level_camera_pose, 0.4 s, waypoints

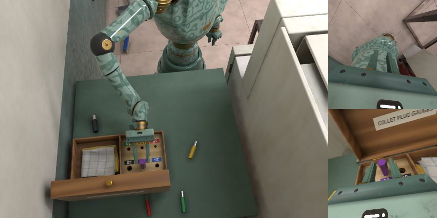R -112 1140 418, 8 34 -94, -100 0 -8, 36. L 281 1520 1378, 0 100 1, 63 1 -78, 24. Base. Camera 2086, -2 87 50, 100 2 0
R472785355508534406400500492036 L570880594500600501563501422024 B500500500

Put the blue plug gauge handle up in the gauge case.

R471772364508541409400499491039 L570880594500600500563500422024
